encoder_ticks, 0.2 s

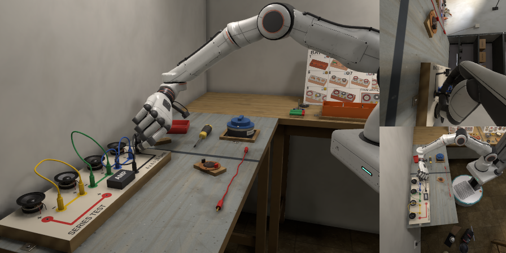R joints 32 62 62 -88 -96 26, 774 -175 852, 71 29 -64, -31 95 8, 0, tips 23 50 155, 26 78 158, 9 64 89, -14 61 79, -31 59 72. Torso joints 504. Base. Camera 641 865 1232, -4 -96 -29, -100 4 -2
2417,2753,2756,1051,958,2345,0,23,50,155,26,78,158,9,64,89,-14,61,79,-31,59,72,504,0,0,2048

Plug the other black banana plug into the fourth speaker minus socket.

2417,2758,2746,1053,955,2351,4,23,48,155,26,81,158,9,63,90,-15,61,80,-31,59,72,504,0,0,2048
